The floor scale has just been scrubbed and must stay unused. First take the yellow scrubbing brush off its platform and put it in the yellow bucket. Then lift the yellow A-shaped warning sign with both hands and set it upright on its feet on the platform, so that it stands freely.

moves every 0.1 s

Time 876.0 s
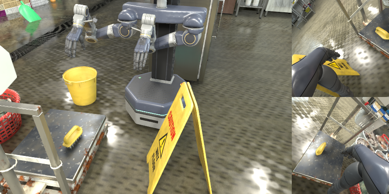C535 R405624539500600500470500405096t515488623i521606624m504606625r487607622l472604602e407625621 L496629514500600500530500595096t515512623i521394624m504394625r487393622l472396602e510632591

R501499500t500501500i500499500m500499500r500499500 L501500500
R498504493t500509501i500491501m500491500r500491500l500493504
R493511481500501500500t500511501i500487501m500488500r500488500l500491505
R489518470499505500500t500515501i500486501m500488500r500488500l501491504
R487523462499509500500t500511500i500490500m500488500r500489500l501490504
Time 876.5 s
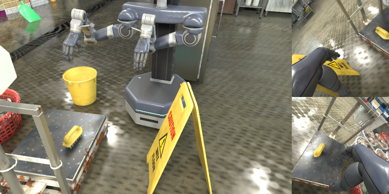C535 R401630529501600500465500406076t515502624i521591626m504594625r488594622l472595607e406627616 L496629513500600500530500595096t515512623i521394624m504394625r487393622l472396602e510632591

R488524462498513500500t500506501i500498500m500499500r500494500l500495502e495505478 L501499501
R490524464498516499500t501516500i500492500m500495500r500495500l500496502
R492522468497518499500t500504500i500499500m500499500
R493521471497518500500t500513499i500493500m500495500
R494521473498518500500t499493500i500502500m500498500
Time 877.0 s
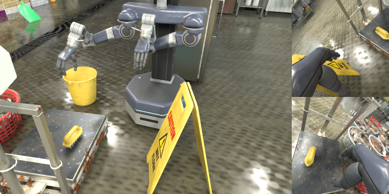C535 R396643511502600496439498421056t515515625i521584626m504588625r488587622l473588609e404630603 L496629514500600500530500595096t515512623i521394624m504394625r487393622l472396602e510632591

R495521474498518500500
R497521475497518499500e501506478
R498521477497518499500
R498521478498518500500
R499521478498518499500
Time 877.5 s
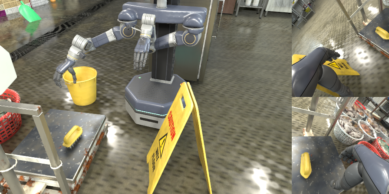C535 R395655497502600492416497446065t514507625i521587626m504587625r488587622l473588609e405634590 L496629514500600500530500595096t515512623i521394624m504394625r487393622l472396602e510632591

R499521479498518499500
R500521480498518499500
R501521481498518500500e506504474
R501520481497518500500
R501520481497518499500
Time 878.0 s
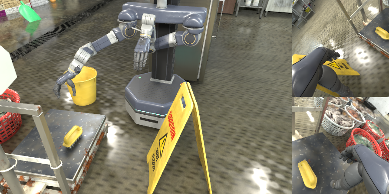C535 R395667486500599487402497478065t514507625i521587626m504587625r488587622l473588609e408637576 L496629514500600500530500595096t515512623i521394624m504394625r487393622l472396602e510632591

R502521482498518499500
R503521482498518499500
R503522482498518499500
R503525480498517499500
R504529476498516500500e519500468
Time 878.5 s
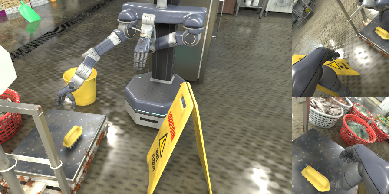C535 R396679477498599484400500509065t514507625i521587626m504587625r488587622l473588609e417640560 L496629514500600500530500595096t515512623i521394624m504394625r487393622l472396602e510632591

R504529476498511500500e519499470
R503524480499505500500e516499477
R502516488
R501506495
R501500499
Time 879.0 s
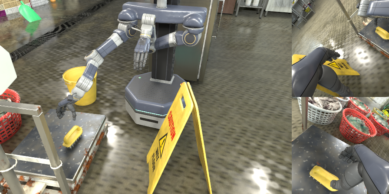C535 R397690468497599483402500519065t514507625i521587626m504587625r488587622l473588609e424640550 L496629514500600500530500595096t515512623i521394624m504394625r487393622l472396602e510632591

R501498500
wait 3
R500498500
hold
R501498500
hold
hold
R500500501 L501500500
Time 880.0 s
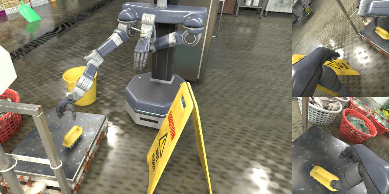C535 R397690467497599483402500519065t514507625i521587626m504587625r488587622l473588609e424640550 L496629514500600500530500595096t515512623i521394624m504394625r487393622l472396602e510632591

R500504501e500506499 L501505500e499506499
R501512501e500514499 L501513500e499514499
R501520500e501520499 L500521500e500521500
R500524500e501522499 L500524501e502524501
R500523500e501522499 L501524501e502524500
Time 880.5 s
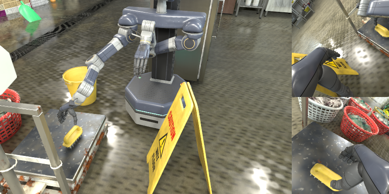C535 R397700468497599483402500519065t514507625i521587626m504587625r488587622l473588609e424647550 L496639514500600500530500595096t515512623i521394624m504394625r487393622l472396602e511640592

R501520500e501521499 L501521500e500521500
R501515500e499519499 L501515500e498516499
R501507500e499512499 L501507501e497509499
R500500501
R500498501
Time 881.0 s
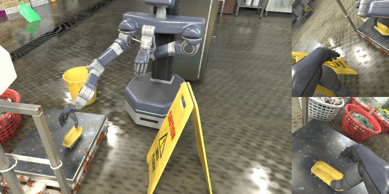C535 R397705468497598483402500519065t514507625i521587626m504587625r488587622l473588609e424655550 L496644514500600500530500595096t515512623i521394624m504394625r487393622l472396602e510647591

R500500501500501500500
L500501500
Ri500499500m500497500r500498500l499500500
R501508500t501508500i500490500m500489500r500489500l500492500
R500519500t501510500i500489500l500491500
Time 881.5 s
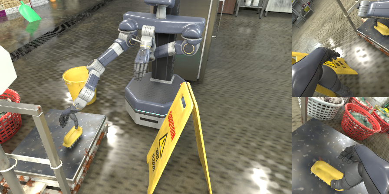C535 R397708468497599483402500520056t515510625i521581626m504581626r488581622l473583610e424656550 L496645514500600500530500595096t515512623i521394624m504394625r487393622l472396602e510647591

R500526499i500495500m500495500r500495500l500492499
R500528499t500503500i500497500m500497500r500497500l500499499
R500525499t500503500r500499500l500499500
R500521498t500503499i500495499
R500513498t500502500i500499500
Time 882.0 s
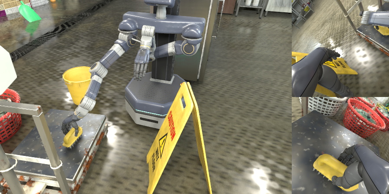C535 R397722467497599483402500520042t515518625i521575625m504576625r488577622l473578610e429660548 L496645514500600500530500595096t515512623i521394624m504394625r487393622l472396602e510647591

hold
hold
hold
Rt500503500i500496500m500497500r500497500
Rt500506500i500494500m500495500r500495500l500497500
Ri500494500m500495500r500495500
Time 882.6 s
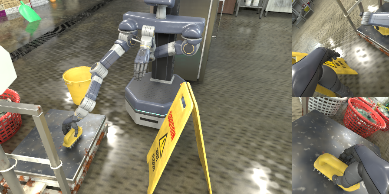C535 R397722467497599483402500520038t515520625i521572626m504573626r488574622l473577610e429660548 L496645514500600500530500595096t515512623i521394624m504394625r487393622l472396602e510647591

Rt500506500i500494500m500495500r500495500
Rt500506500i500494500m500495500r500495500l500497500
Rt499506500i500494500m500495500r500495500l500497500
Rt499506500i500493500m500494500r500495500l500496500
Rt500506500i500493500m500494500r500495500l500496500
